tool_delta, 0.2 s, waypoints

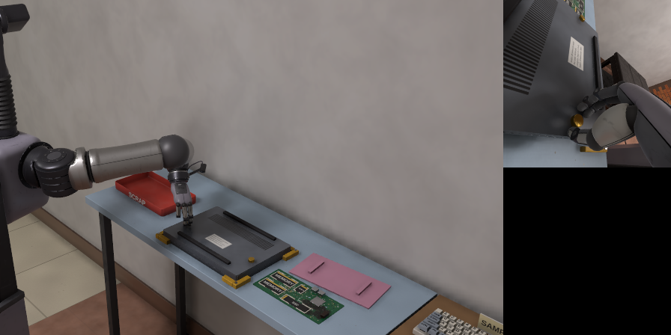R -173 947 1633, 0 100 0, 24 0 -97, 25, tips 12 21 104, 20 58 105, 5 58 105, -8 34 55. Base. Camera 991, 1 43 90, 100 -3 0

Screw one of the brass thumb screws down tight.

R500500500500499425501t500500500i500500500m500500500r500500500 B500500500
